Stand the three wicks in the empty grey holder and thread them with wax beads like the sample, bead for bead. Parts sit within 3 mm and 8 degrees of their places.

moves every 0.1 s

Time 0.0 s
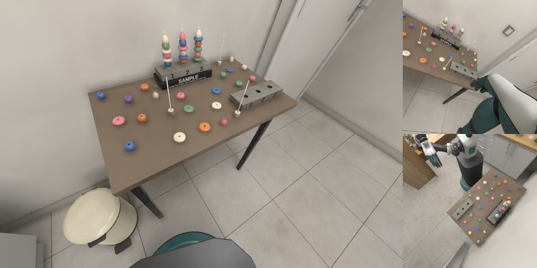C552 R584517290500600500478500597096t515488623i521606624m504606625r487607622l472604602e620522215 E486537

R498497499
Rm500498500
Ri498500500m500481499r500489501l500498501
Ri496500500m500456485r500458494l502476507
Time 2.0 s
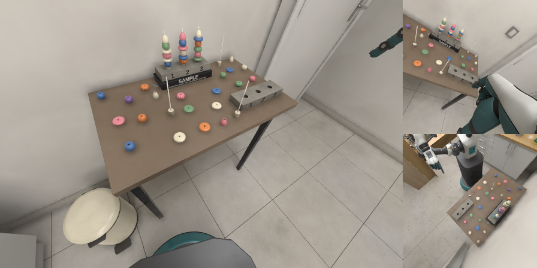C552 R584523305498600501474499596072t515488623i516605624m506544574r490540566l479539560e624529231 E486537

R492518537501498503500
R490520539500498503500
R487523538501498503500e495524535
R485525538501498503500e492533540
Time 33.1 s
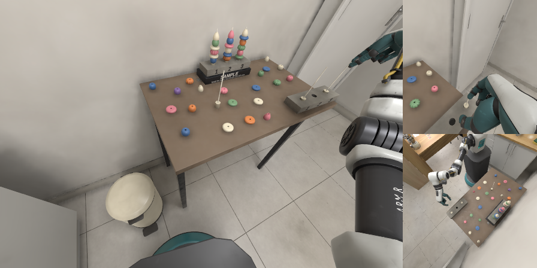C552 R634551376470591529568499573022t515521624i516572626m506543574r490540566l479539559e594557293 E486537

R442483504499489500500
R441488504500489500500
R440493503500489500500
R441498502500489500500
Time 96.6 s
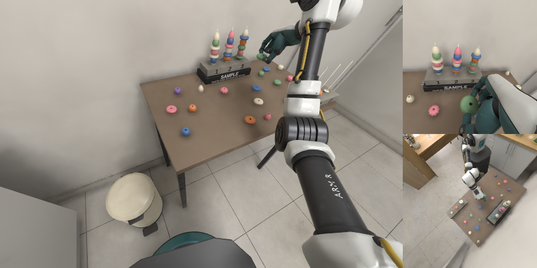C552 R560559389458591501504500600021t517521607i517571608m506544567r490542559l478541553e565569305 E486537

R503488501
R501494500
hold
hold
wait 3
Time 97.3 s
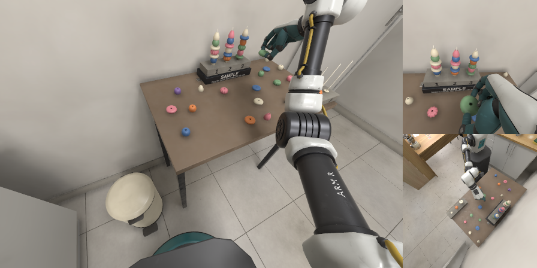C552 R560557390458591501504500600021t517521607i517571608m506544567r490542559l478541553e565566306 E486537

B504494496
B511485490
B520473482
B526464476
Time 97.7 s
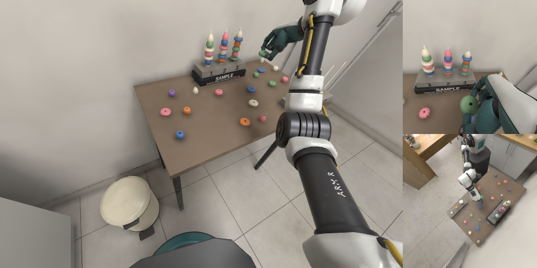C552 R561557391458591502504500600021t517521607i517571608m506544567r490542559l478541553e566566308 E486537

B531456470
B535450467
B537448465
B536449466
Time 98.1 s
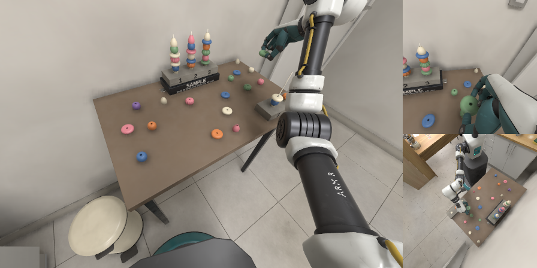C552 R561558390458591501504500600021t517521607i517571608m506544567r490542559l478541553e565566306 E486537

B534452467
B530458471
B525465476
B519474482
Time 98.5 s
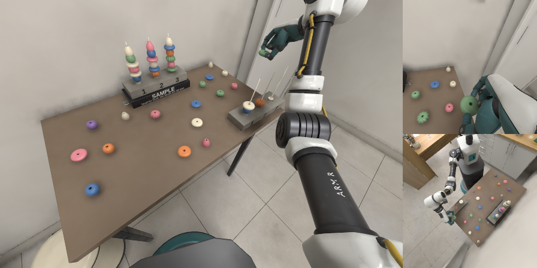C552 R560557389458591502504500600021t517521607i517571608m506544567r490542559l478541553e564566305 E486537

B511485489
hold
hold
hold
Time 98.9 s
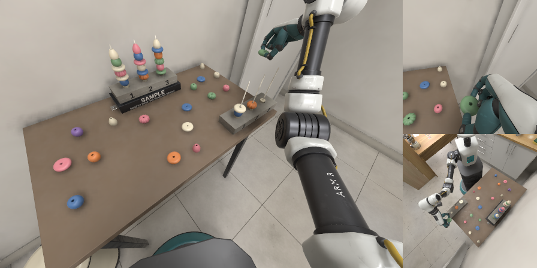C552 R560557389458591502504500600021t517521607i517571608m506544567r490542559l478541553e564566306 E486537

hold
hold
hold
hold
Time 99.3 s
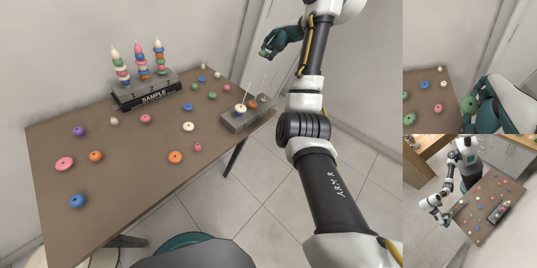C552 R560557390458591501504500600021t517521607i517571608m506544567r490542559l478541553e565566306 E486537

hold
hold
hold
R506494491
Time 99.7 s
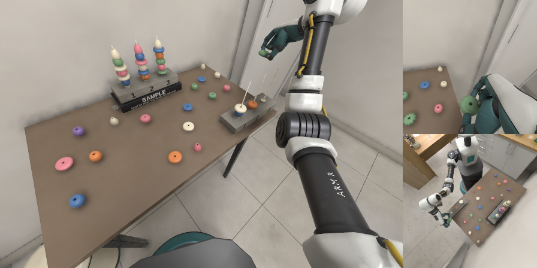C552 R560557390458591502504500600021t517521607i517571608m506544567r490542559l478541553e565566306 E486537

R514490483500501501500
R524485473500502502500
R527484466500501503500
R526488463t499503498i500496499r500500501
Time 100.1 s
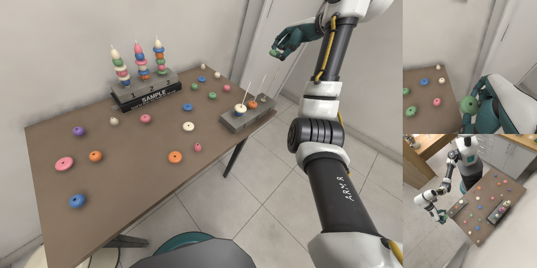C552 R568553381456590503506500600021t517521607i517571608m506544567r490542559l478541553e575568302 E486537

R521494463500500500500t499504498r500499500
R513500469500499498500i500495499m500500499r500500499l500500499
R507502476t500505498i501494498m500501498r500501498
R502502485499499499500i501493498m500500497r500501498l500501498
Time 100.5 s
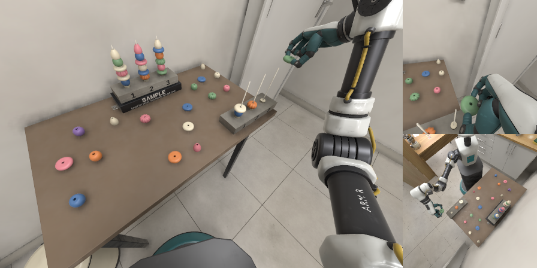C552 R574552370457590503505500600021t516522606i517571608m506544566r490542559l478541553e588572293 E486537

R500500492500500499500m500501497r500501498
R499499497t500503499i501495499m500500499
R499498499500500500500t500502499i501496499m500500501r500500501l501499501
R500498499m500499502r500499502
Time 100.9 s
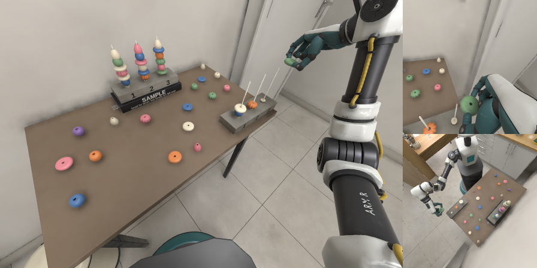C552 R575553368458591502505500600021t516522607i517571608m506545564r490543557l478542552e590573292 E486537

Rm500500502l501499502
Rm500500502
R495498499
R487498499
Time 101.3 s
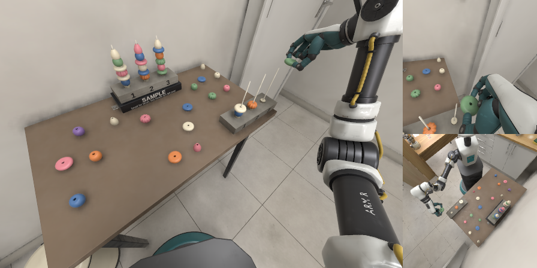C552 R574553368458591502505500600021t516522607i517571608m506544566r490542559l479541553e590573292 E486537

R482500499
R482503499
R486506499
R493507499
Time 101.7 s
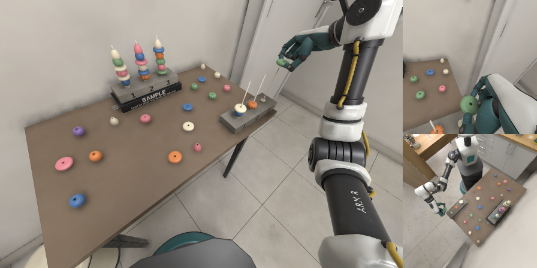C552 R568555368458591502505500600021t516522607i517571608m506544566r490542559l479541553e587575293 E486537

R498509499
R500511498
R499518498
R499527498
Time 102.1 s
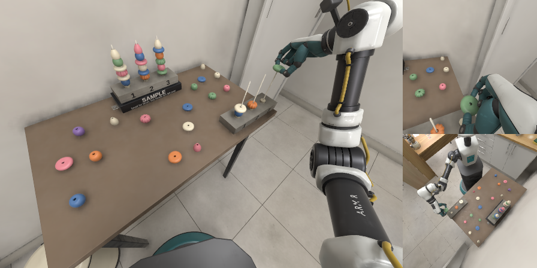C552 R568560368458591502505500600021t516522607i517571608m506544566r490542559l479541553e589579290 E486537

R499537499
R500542499
R499544499
R499542499
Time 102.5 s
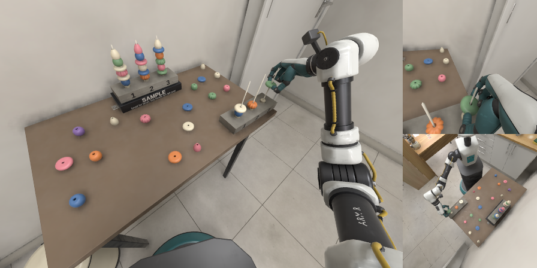C552 R568577368458591502505500600021t516522607i517571608m506544566r490542559l479541553e595586281 E486537

R499537499
R499528498
R499517498
R499508499
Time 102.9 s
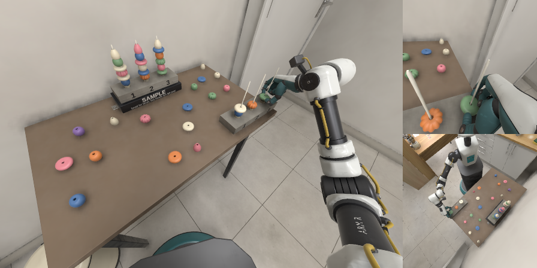C552 R567589368458591502505500600021t516522607i517571608m506544566r490542559l479541553e597590275 E486537

R500503499
hold
hold
hold
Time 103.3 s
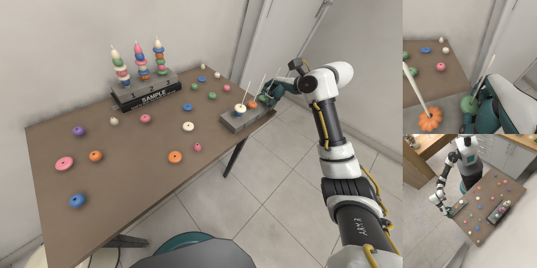C552 R568590368458591502505500600021t516522607i517571608m506544566r490542559l479541553e597591274 E486537

R499498499t500501499i500498499
Rt500499500i500499500
Rt500498500i500502500
Rt499496500i500504500
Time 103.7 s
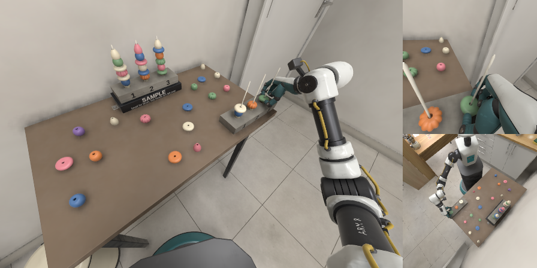C552 R568591368458591502505500600022t516521607i517572609m506544566r490542559l479541553e597591275 E486537

Rt498493502i499508500m500500502r500500502l500500501
Rt499495500i499506499m500499505
Rt500498500i499503499m500500505l500500502
Rm500500505r500500502
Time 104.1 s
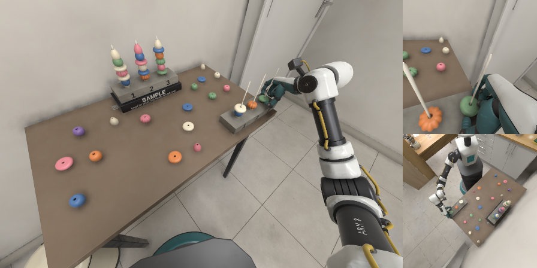C552 R568591368458591502505500600031t515515607i516579608m506544571r490542560l478541555e597591275 E486537

R501495500m500500503l500500502
R505490502r500500502
R510487506m500500501r500500502l500500502
R514488511500501500500r500500502
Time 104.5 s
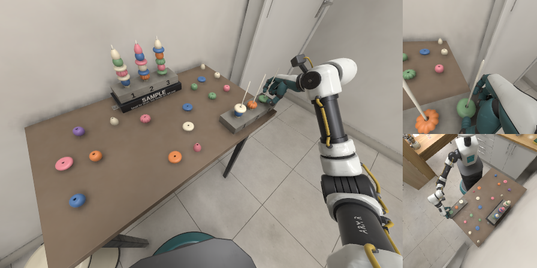C552 R570588369457590502505500600031t515515607i516579608m506544574r490542563l478540557e597589276 E486537

R517490517500502500500r500500502
R517489523500504500500l501500501
R511486530501505501500r500499501
R503482538501507502500r500499501
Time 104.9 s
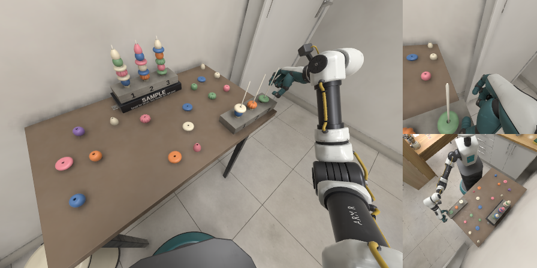C552 R576584378457590504509500600031t515515607i516579608m506544574r490542565l479540558e590586285 E486537

R492480542501508502500l500499501
R483480542500508502500r500499501
R479481536501507501500
R480484529501506501500
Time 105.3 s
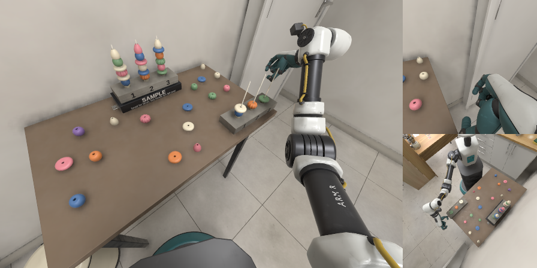C552 R572577395454588508519501598031t515515607i516579608m506544574r490540566l478539559e572577300 E486537

R482487520501505500500
R480489514501503499500
R473488513500501498500
R464485515500501497500
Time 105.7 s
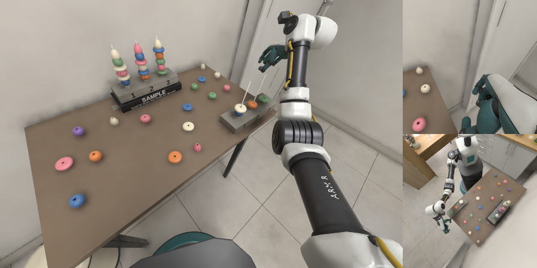C552 R564573402455589510523500597031t515515607i516579608m506544574r490540566l478539559e562570305 E486537

R455482518500501496500
R449481518499502495500
R447484516499503495500
R446490512499505495500
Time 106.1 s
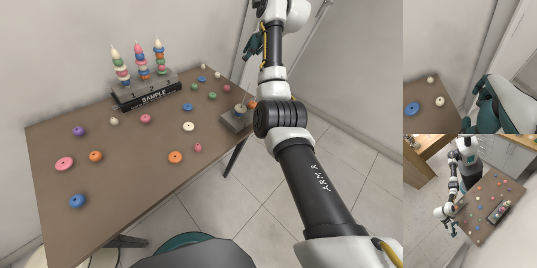C552 R546567410460591510525501597031t515515607i516579608m506544574r490540566l478539559e546558310 E486537

R450500508500506496500
R454508504500506498500
R459518500501506501500
R461529497502506505500
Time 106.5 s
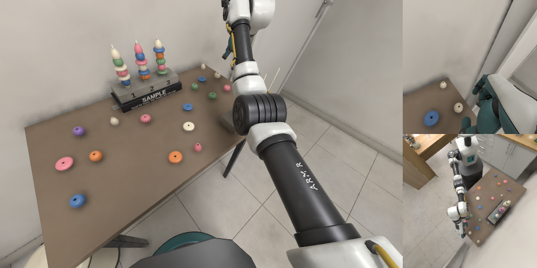C552 R528570413464592512533500594031t515515607i516579608m506544574r490540566l478539559e534558310 E486537

R466536495503506507500
R471538493503505508500
R479532493503504507500
R486525494502502506500
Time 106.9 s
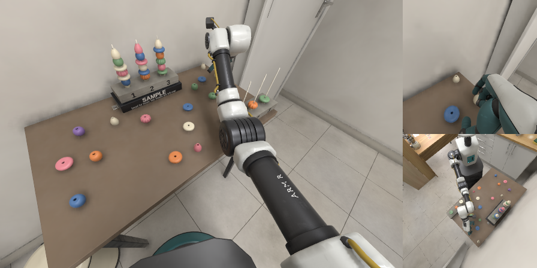C552 R517583412457588518539500592031t515515607i516579608m506544574r490540566l478539559e528574305 E486537

R491516496502501504500
R495508497
R497502498501501501500
hold
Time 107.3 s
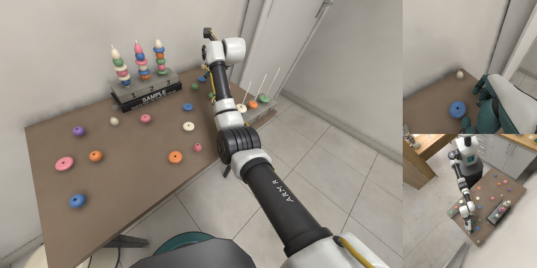C552 R513590411453586521541500591031t515515607i516579608m506544574r490540566l478539559e528579303 E486537

R499498499500500500500
R500497499
hold
hold
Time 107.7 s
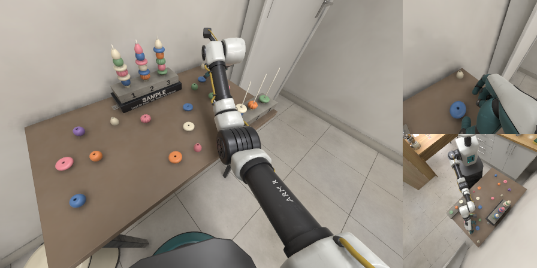C552 R513590411453586521541500591031t515515607i516579608m506544574r490540566l478539559e528579303 E486537

hold
R493505501
R487512504
R483518506
R485519505
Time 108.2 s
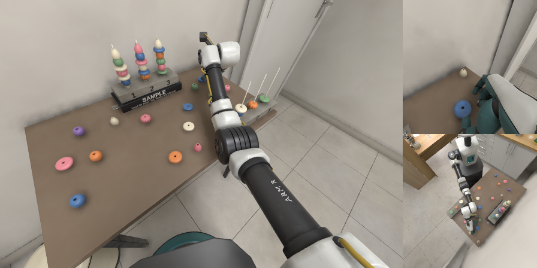C552 R509594413453586521541500591031t515515607i516579608m506544574r490540566l478539559e526578303 E486537

R489518503
R494514501
R497508500
hold
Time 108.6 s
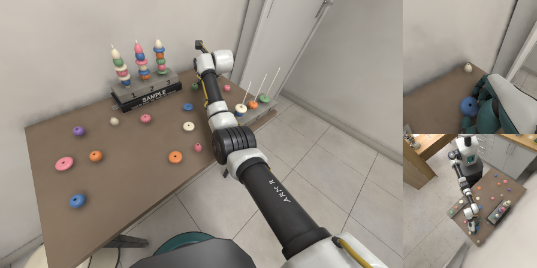C552 R507601415453586521541500591031t515515607i516579608m506544574r490540566l478539559e524578303 E486537

R499500498
hold
hold
hold
Rt501505499i501495500
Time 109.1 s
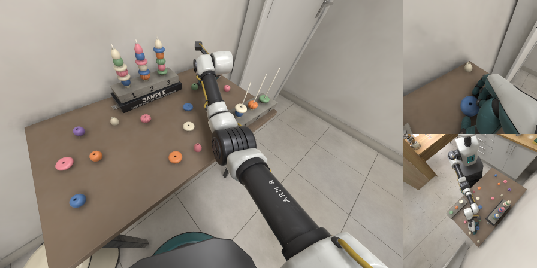C552 R506601415453586521541500591031t515515607i516579608m506544574r490540566l478539559e524578303 E486537

hold
Ri501495500
Rt500504500i500495500
Rt500503500i500495500
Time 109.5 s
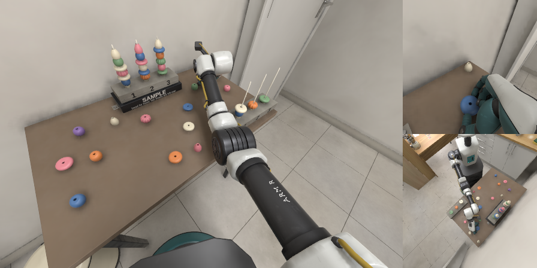C552 R506601415453586521541500591023t516520606i517573608m506544574r490540566l478539559e524578303 E486537

Rt500500501i500499500
Rt500500499i500498499r500500499
Rt500503499i501496498m500500497r500500497l501500498
R501492497t500504499i501495498
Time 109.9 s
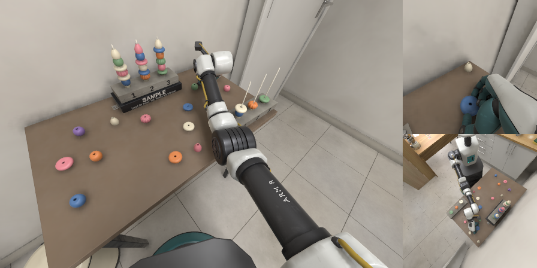C552 R506601414453586521541500591022t516521606i517571607m506544572r490540564l479539558e524578303 E486537

R503482495t500505499i501494498m500500497r500500497l501501497
R508469490500499499500t501506499i501494499m500500497r500500497
R514458484500498499500t501507498i501494499m500500497r500500497l501500498
R520452479499498499500m500500497r500500497l500500498
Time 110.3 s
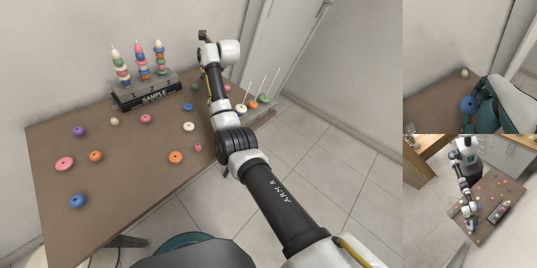C552 R509591411453586520540500592021t517521607i517571608m506544569r490540561l479540556e526579303 E486537

R524450476499497499500m500500497r500500497l500500498
R527451473500497500500i501493498m500500497l500500498
R530453471500496501500m500500497r500501497l500501498
R533457470500496502500m500500497l500501498
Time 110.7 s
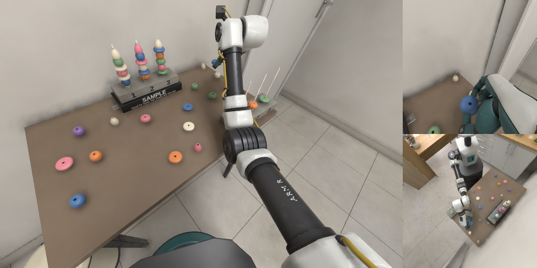C552 R521571400452586518536500593021t517521607i517571608m506544565r490540558l479541553e532579304 E486537

R536460469501496504500
R538465467501496505500
R540469465501496505500m500501499r499501499l500501499
R542473462501496505500
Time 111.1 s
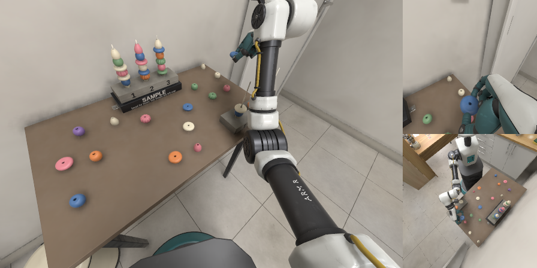C552 R536558387447583518531500595021t517521607i517571608m506545563r490541556l478542551e547581304 E486537

R543476460501496505500
R542481458r500502500
R540483456500499501500
R535489455499500498500
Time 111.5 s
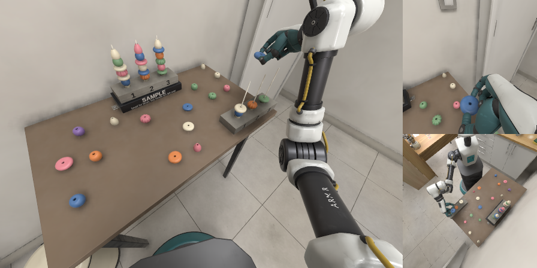C552 R550552373444581517529500596022t517521607i517571608m506545563r490543556l478542551e571582298 E486537

R529494456499501496500
R521499461498501495500
R513502468498501495500
R506503479498500496500
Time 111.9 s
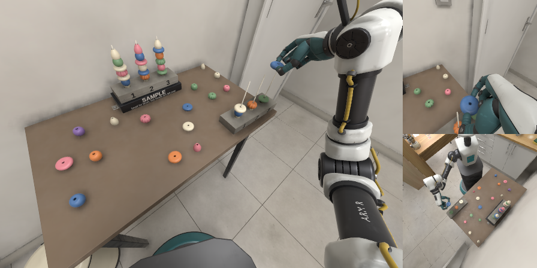C552 R560553357450585517531499595022t517521607i517571608m506545563r490543556l478542551e593581286 E486537

R501503489t499505498i500494498
R500500495499500499500t499503499i500496499
Rm500500502r500499501l501499501
Ri501497499m500499503r500499502l501499502
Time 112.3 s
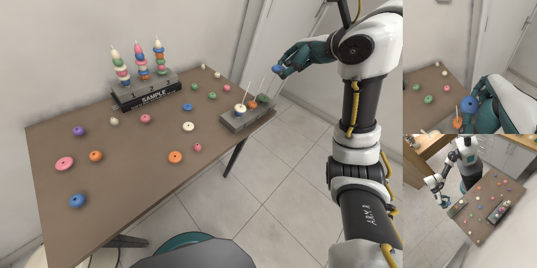C552 R560553355451586516531500595022t516521607i517571608m506545564r490543557l478542551e597580283 E486537

R499498499
Rr500499502l500499502
R498498499
R492498500
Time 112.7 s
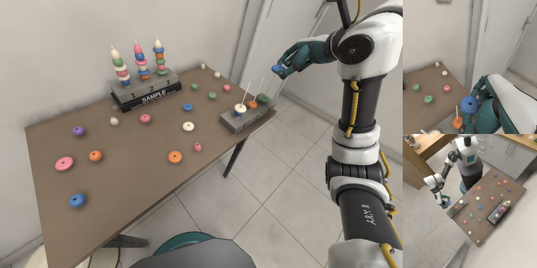C552 R560553355451586516531500595021t516521607i517572608m506544566r490541559l478540554e596580284 E486537

R485499502
R480501503i500496499m500500501
R482502502
R488505501
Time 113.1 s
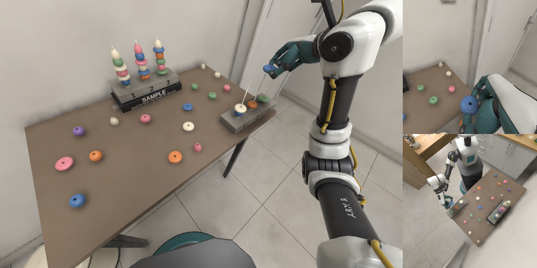C552 R553554356451586516531500595021t516521607i517571608m506544566r490541559l478540554e586584290 E486537

R495507499m500500499r500501499l501501499
R498509499i501495499
R499510499
R499516499t500504498r500500499
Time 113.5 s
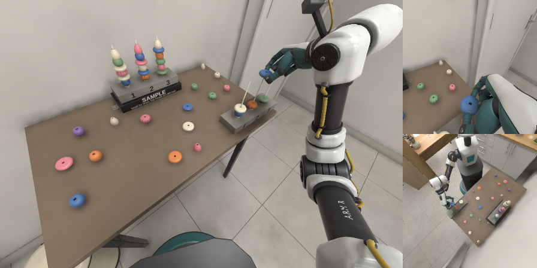C552 R553559357451586516531500595021t516521607i517571608m506544565r490542558l479541553e585587288 E486537

R499524499
R499533499m500501499
R499539499
R500540499
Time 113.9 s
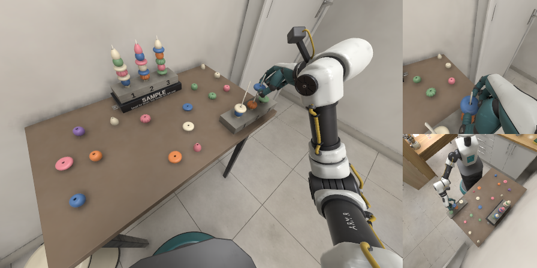C552 R553573357451586516531500595022t516522607i517571608m506545565r490542558l479541553e592593279 E486537

R499538499
R499529499
R499520499
R499510499
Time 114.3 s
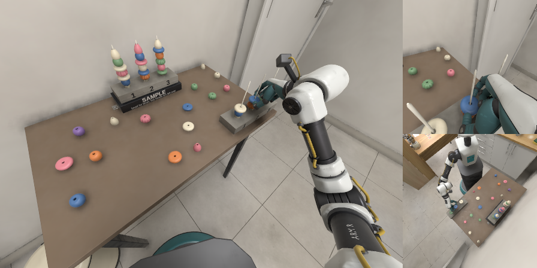C552 R553584357451586516531500595022t516522607i517571608m506545565r490542558l479541553e595597271 E486537

R499504499
R499500499
hold
hold
Rl500500499
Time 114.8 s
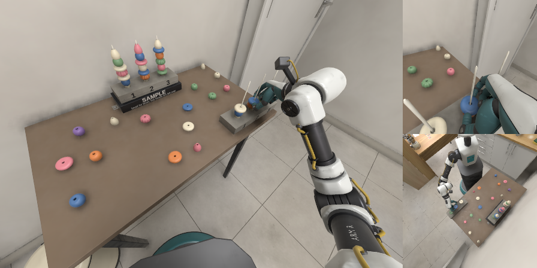C552 R553585357451586516531500595022t516522607i517571608m506545565r490542558l479541553e595598270 E486537

Rt501502503i500499505
Rt502495512i498511514m500499503r500500501l499500500
Rt500481517i498526516m500499506r500500503l501500501
Rt498471513i499531509m500499508r500499504l501497503
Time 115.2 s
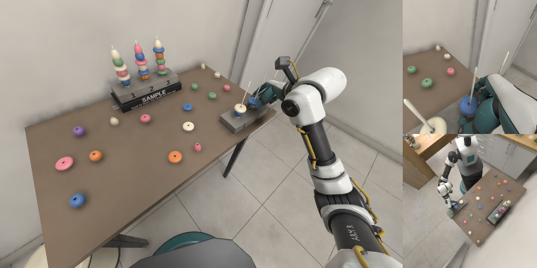C552 R553585357451586516531500595042t517510622i515591625m506544569r490542560l479541553e596598270 E486537

R499499499t500473505m500500507r500497504l500499504
Rt500485500m500500504r500498504l500499503
Rt499494499l500500502
Rt498497499r500500502l500500502
Ri500501500r500500502l500500502
